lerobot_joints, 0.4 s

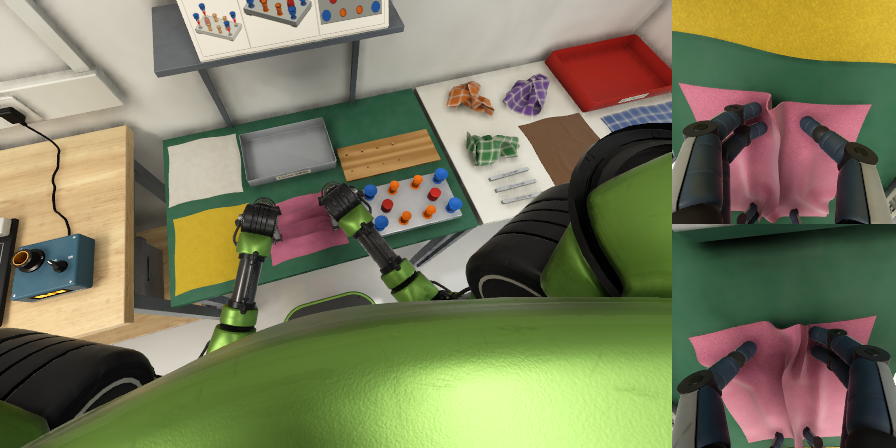R joints -24 -12 112 -16 -64 -154, 424 -100 817, -1 0 -100, -100 0 1, 58, tips 0 -39 145, 12 35 146, -12 37 146. L joints -24 -12 112 -17 -65 -153, 424 99 817, -2 1 -100, 100 1 -2, 38, tips 0 26 145, 12 -32 147, -12 -26 146. Torso joints 651. Base. Head -15 69. Camera 85 -15 1630, 35 -9 -93, -26 -97 0
{"right_j1.pos": -23.7, "right_j2.pos": -12.3, "right_j3.pos": 112.4, "right_j4.pos": -16.4, "right_j5.pos": -64.2, "right_j6.pos": -154.0, "right_grip.pos": 46, "right_thumb_x.pos": 0.0, "right_thumb_y.pos": -39.3, "right_thumb_z.pos": 145.0, "right_index_x.pos": 11.5, "right_index_y.pos": 34.7, "right_index_z.pos": 146.0, "right_middle_x.pos": -11.5, "right_middle_y.pos": 37.2, "right_middle_z.pos": 146.1, "left_j1.pos": -24.1, "left_j2.pos": -11.8, "left_j3.pos": 112.1, "left_j4.pos": -17.0, "left_j5.pos": -65.0, "left_j6.pos": -153.4, "left_grip.pos": 30, "left_thumb_x.pos": 0.0, "left_thumb_y.pos": 26.4, "left_thumb_z.pos": 145.0, "left_index_x.pos": 11.5, "left_index_y.pos": -32.2, "left_index_z.pos": 146.9, "left_middle_x.pos": -11.5, "left_middle_y.pos": -25.6, "left_middle_z.pos": 146.4, "t1.pos": 650.6, "forward.pos": 0.0, "left.pos": 0.0, "turn_left.pos": 0.0, "pan.pos": -14.9, "tilt.pos": 68.7}

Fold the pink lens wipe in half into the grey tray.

{"right_j1.pos": -23.7, "right_j2.pos": -12.3, "right_j3.pos": 112.2, "right_j4.pos": -16.4, "right_j5.pos": -64.1, "right_j6.pos": -154.0, "right_grip.pos": 62, "right_thumb_x.pos": 0.0, "right_thumb_y.pos": -47.9, "right_thumb_z.pos": 145.5, "right_index_x.pos": 11.5, "right_index_y.pos": 46.6, "right_index_z.pos": 146.4, "right_middle_x.pos": -11.5, "right_middle_y.pos": 48.0, "right_middle_z.pos": 146.8, "left_j1.pos": -24.0, "left_j2.pos": -11.9, "left_j3.pos": 111.8, "left_j4.pos": -17.1, "left_j5.pos": -64.3, "left_j6.pos": -153.3, "left_grip.pos": 28, "left_thumb_x.pos": 0.0, "left_thumb_y.pos": 26.7, "left_thumb_z.pos": 145.1, "left_index_x.pos": 11.5, "left_index_y.pos": -27.8, "left_index_z.pos": 146.7, "left_middle_x.pos": -11.5, "left_middle_y.pos": -25.9, "left_middle_z.pos": 146.4, "t1.pos": 650.4, "forward.pos": 0.0, "left.pos": 0.0, "turn_left.pos": 0.0, "pan.pos": -14.9, "tilt.pos": 68.7}
